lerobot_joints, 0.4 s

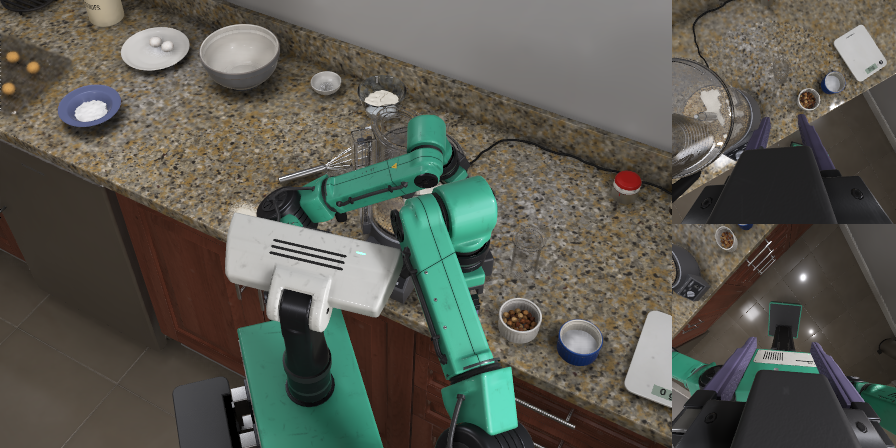R joints 143 13 -73 85 146 -114 94, 269 28 572, 0 0 -100, 0 -100 0, 80. L joints 2 71 23 119 72 -100 42, 445 430 330, 40 5 -92, 35 -93 10, 40. Torso joints 945. Camera -26 -650 1611, 13 65 -75, 97 -24 -4
{"right_j1.pos": 143.4, "right_j2.pos": 13.0, "right_j3.pos": -72.6, "right_j4.pos": 85.2, "right_j5.pos": 145.5, "right_j6.pos": -114.4, "right_j7.pos": 94.0, "right_grip.pos": 100, "left_j1.pos": 1.8, "left_j2.pos": 71.2, "left_j3.pos": 23.1, "left_j4.pos": 119.3, "left_j5.pos": 71.8, "left_j6.pos": -99.6, "left_j7.pos": 41.8, "left_grip.pos": 50, "t1.pos": 945.0}

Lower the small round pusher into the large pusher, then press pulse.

{"right_j1.pos": 143.5, "right_j2.pos": 13.0, "right_j3.pos": -72.6, "right_j4.pos": 85.2, "right_j5.pos": 145.6, "right_j6.pos": -114.5, "right_j7.pos": 94.0, "right_grip.pos": 100, "left_j1.pos": 27.4, "left_j2.pos": 73.3, "left_j3.pos": -12.1, "left_j4.pos": 107.9, "left_j5.pos": 66.6, "left_j6.pos": -89.1, "left_j7.pos": 43.0, "left_grip.pos": 17, "t1.pos": 944.8}
